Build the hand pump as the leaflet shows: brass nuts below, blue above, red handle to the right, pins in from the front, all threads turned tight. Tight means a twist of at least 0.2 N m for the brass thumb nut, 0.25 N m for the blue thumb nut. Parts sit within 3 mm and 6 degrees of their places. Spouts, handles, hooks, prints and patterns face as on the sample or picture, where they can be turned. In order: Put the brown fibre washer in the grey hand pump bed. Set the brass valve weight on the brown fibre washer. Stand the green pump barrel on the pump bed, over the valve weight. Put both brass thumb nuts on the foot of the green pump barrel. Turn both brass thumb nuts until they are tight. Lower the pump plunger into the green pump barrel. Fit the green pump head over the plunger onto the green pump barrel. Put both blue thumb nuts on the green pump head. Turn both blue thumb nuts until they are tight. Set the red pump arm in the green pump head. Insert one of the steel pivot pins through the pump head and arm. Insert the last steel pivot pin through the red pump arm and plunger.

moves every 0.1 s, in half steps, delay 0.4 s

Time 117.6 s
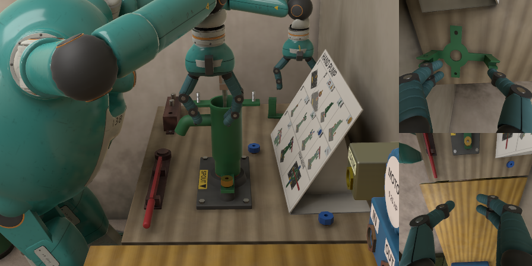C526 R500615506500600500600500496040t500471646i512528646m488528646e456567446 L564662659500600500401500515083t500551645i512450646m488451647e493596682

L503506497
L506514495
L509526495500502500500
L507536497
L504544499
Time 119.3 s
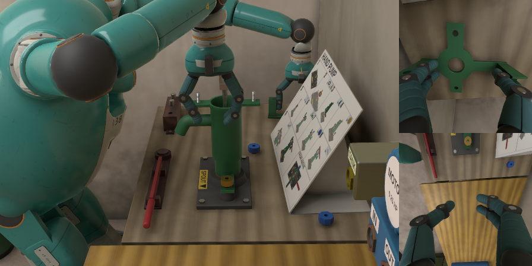C526 R500615506500600500600500496040t500471646i512528646m488528646e456567446 L566679658500600500401500516102t500559647i512440648m488440648e495604677

Lt500522492i500486495m500486495
Lt500523491i500485494m500486494
L500500500t500524490i500484494m500485493
L500492500t500526489i500483493m500483492
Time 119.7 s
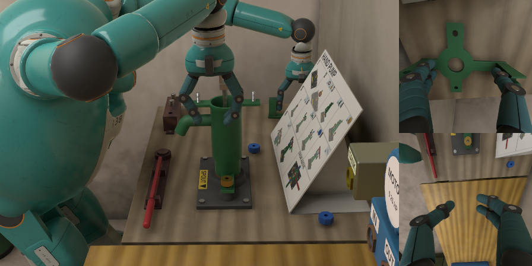C526 R500615505500600500600500496040t500471646i512528646m488528646e456567446 L566679658500600500401500516107t500559649i512436649m488436650e495604676

L500482500t500527489i500482492m500481492
L502472499t500528488i500481491m500479491
L502466499t500528488i500479490m500477490
L502474499t500529488i500477490m500476490
Lt500530488i500475490m500474489
Lt500530487i500474489m500473488
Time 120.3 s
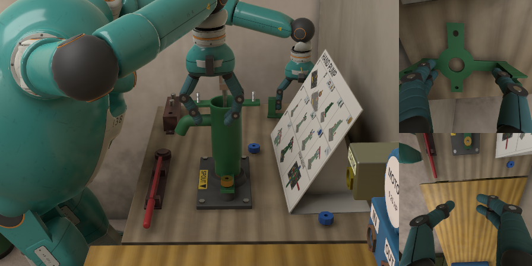C526 R500615506500600500600500496040t500471646i512528646m488528646e456567446 L566678658499600500401499516106t500560648i512437649m488438649e495604677

Lt500531487i500473488m500472487
Li500473487m500471486
Lt500532486i500472486m500470485
Lt500533486i500471486m500469485
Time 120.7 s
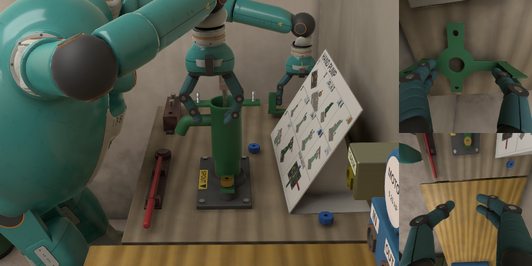C526 R500615506500600500600500496040t500471646i512528646m488528646e456567446 L566675658500600500401500516106t500560648i512437649m488437649e495602677

Lt500533485i500470485m500468484
Lt500535485i500469485m500467484
Li500468484m500467483
Lt500537484i500467483m500466482
Lt500537483i500467482m500466481
Lt500538483i500466482m500465481
Lt500541482i500466481m500463480
L494488499502498499500t500544481i500465480m500462479
L489478499502494499500i500464480
